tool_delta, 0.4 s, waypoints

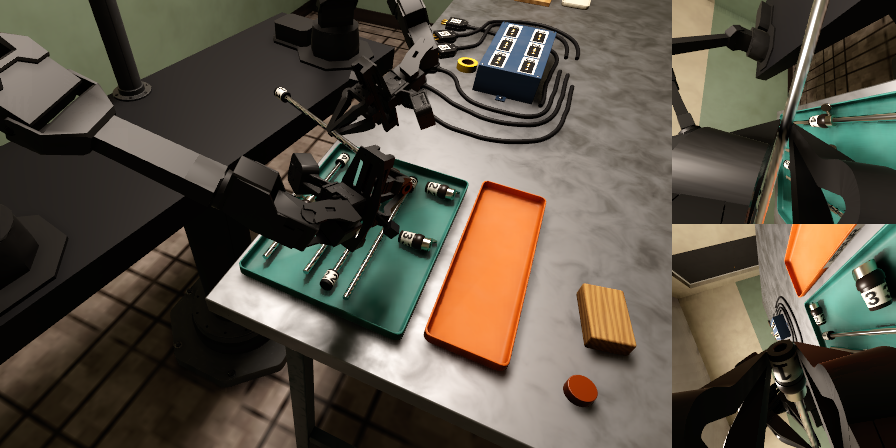R 106 437 508, 67 27 70, -22 96 -16, 22. L 8 438 648, -76 45 -48, 36 89 27, 9. Camera 587, 2 72 70, 100 -2 0

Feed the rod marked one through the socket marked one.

R486501502500500500490 L483500499500500500491
